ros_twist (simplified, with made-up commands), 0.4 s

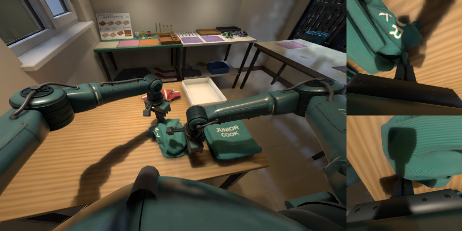R 357 -130 816, 2 0 -100, 100 0 2, 4. L 529 -23 842, 0 -8 -100, 68 73 -6, 3. Base. Head -10 46. Camera 107 -14 1308, 68 -12 -72, -17 -99 0

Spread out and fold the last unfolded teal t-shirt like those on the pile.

right_twist: {linear: {x: -0.038, y: 0.006, z: 0.092}, angular: {x: 0.04, y: -0.05, z: 0.11}}
right_gripper: {position: 0.000}
left_twist: {linear: {x: 0.011, y: 0.055, z: 0.084}, angular: {x: 0.03, y: -0.10, z: 0.16}}
left_gripper: {position: 0.006}
cmd_vel: {linear: {x: 0.000, y: 0.000}, angular: {z: 0.000}}
head: {pan: 0.00, tilt: 0.00}
